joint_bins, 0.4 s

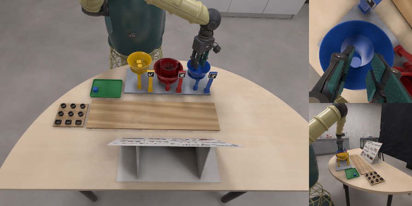R joints 132 -9 74 100 -49 -65 64, 453 345 152, 0 0 -100, 51 -86 0, 30. Torso joints 417. Camera 1191 102 827, -58 3 -81, 0 100 4

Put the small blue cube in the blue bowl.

127 160 139 142 133 99 89 69 128
